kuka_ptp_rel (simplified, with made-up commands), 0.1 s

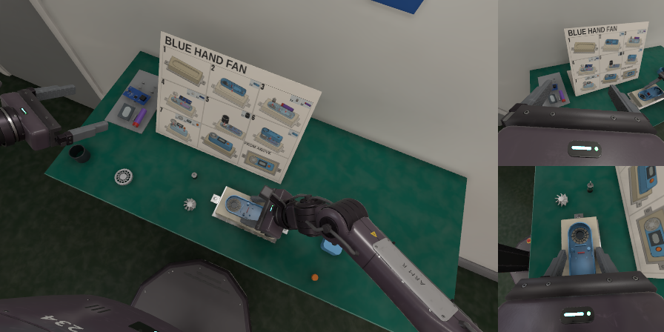R joints 60 54 -91 106 -41 3 -136, 406 -69 48, 1 61 -79, 100 -2 0, 58. L joints -37 33 53 138 -63 -6 -119, 418 330 267, 81 -34 -48, -39 -92 -2, 110. Torso joints 731. Base. Camera 227 -87 776, 38 9 -92, 38 -92 6

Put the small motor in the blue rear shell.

R: PTP_REL {A1 0.86, A2 0.72, A3 0.63, A4 1.27, A5 -1.18, A6 0.28, A7 1.07}
R: GRIP(47.6)
L: PTP_REL {A1 -0.18, A2 -0.66, A3 -2.28, A4 0.29, A5 1.04, A6 -1.83, A7 -1.14}
L: GRIP(70.0)
